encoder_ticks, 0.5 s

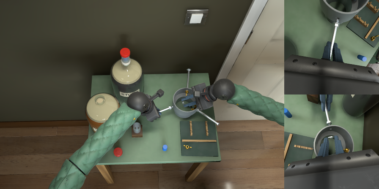R joints 61 28 -59 103 -107 70 137, 798 74 117, 20 62 -76, 91 16 37, 18. L joints 81 54 -85 105 -82 65 -32, 786 205 84, 9 -46 -89, -98 -18 0, 8. Torso joints 554. Base. Camera 299 372 1297, 44 -8 -90, -19 -98 0
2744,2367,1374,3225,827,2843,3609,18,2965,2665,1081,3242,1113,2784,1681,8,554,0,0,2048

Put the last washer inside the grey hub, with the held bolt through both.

2762,2358,1353,3224,791,2870,3639,16,2967,2660,1080,3241,1107,2786,1687,0,554,0,0,2048
